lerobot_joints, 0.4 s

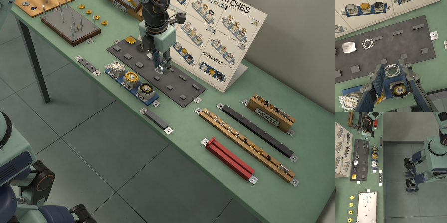R joints 7 34 -2 103 6 30 -13, 585 -70 922, 24 0 -97, 0 -100 0, 32. Torso joints 371. Base. Camera -3 -536 1616, 51 36 -78, 67 -73 11
{"j1.pos": 6.5, "j2.pos": 33.9, "j3.pos": -2.0, "j4.pos": 103.0, "j5.pos": 6.0, "j6.pos": 29.6, "j7.pos": -13.1, "grip.pos": 23, "t1.pos": 370.9, "forward.pos": 0.0, "left.pos": 0.0, "turn_left.pos": 0.0}

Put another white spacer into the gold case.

{"j1.pos": -0.5, "j2.pos": 27.9, "j3.pos": -2.8, "j4.pos": 116.2, "j5.pos": 5.7, "j6.pos": 21.6, "j7.pos": -7.1, "grip.pos": 21, "t1.pos": 370.9, "forward.pos": -0.2, "left.pos": 0.0, "turn_left.pos": 0.0}
